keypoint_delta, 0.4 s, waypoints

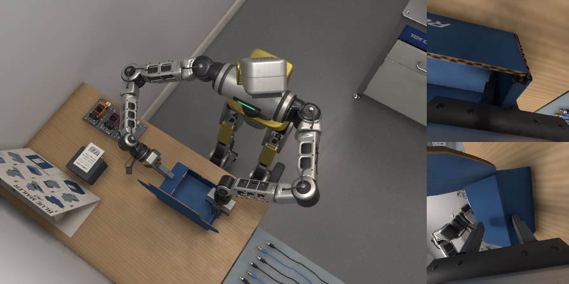R -224 1512 482, 69 54 -48, -45 84 30, 58. L -32 1595 341, -20 93 -30, 83 0 -56, 14. Base. Camera 1615, -3 92 38, 100 3 0

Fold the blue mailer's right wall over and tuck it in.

R559468471425619523384551551 L501510500496499500503499495 B500500500
